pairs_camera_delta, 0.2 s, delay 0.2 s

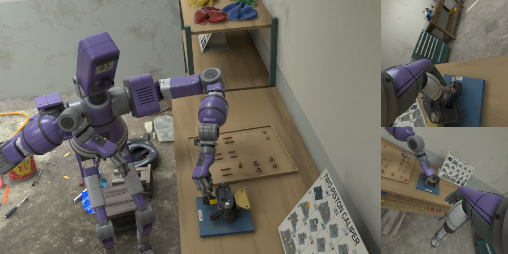R -274 140 1499, 8 83 55, 94 11 -31, 96, tips 15 -12 123, 21 106 124, 4 106 125, -13 107 122. L 66 240 1621, 36 89 26, 61 -44 66, 4, tips 16 -33 124, 16 -60 125, 6 -44 66, -10 -41 58. Base. Camera 2014, -7 -83 -55

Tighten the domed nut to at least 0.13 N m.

R: position x=+0 y=+0 z=+0 | L: position x=+2 y=+1 z=-1 rotation rx=+2.4 ry=+25.7 rz=+17.4 grip=-4 thumb thumb_x=+1 thumb_y=-16 thumb_z=-5 index index_x=+3 index_y=+16 index_z=-6 middle middle_x=+0 middle_y=-1 middle_z=-3 ring ring_x=+0 ring_y=-1 ring_z=-1 | base forward=+0 left=+0 turn_left=+0.0
